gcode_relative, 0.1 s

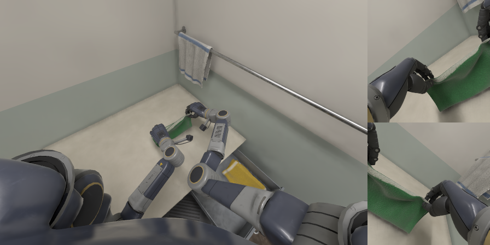R 587 51 937, 26 43 -87, 52 69 50, 1, tips 21 40 123, 21 58 126, 4 54 124, -12 51 121, -28 53 110. L 437 188 937, 41 29 -87, -65 -57 -50, 1, tips 16 -41 123, 23 -57 126, 4 -58 126, -13 -51 122, -28 -52 109. Base. Head 9 54. Camera 105 12 1527, 57 9 -81, 15 -99 0

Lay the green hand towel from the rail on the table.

T1 G91 G1 X-5.4 Y-6.2 Z-7.8 A0.3 B-0.1 C-0.2 S0.6
T2 G91 G1 X-5.2 Y-6.3 Z-7.6 A0.7 B-0.6 C0.0 S0.1
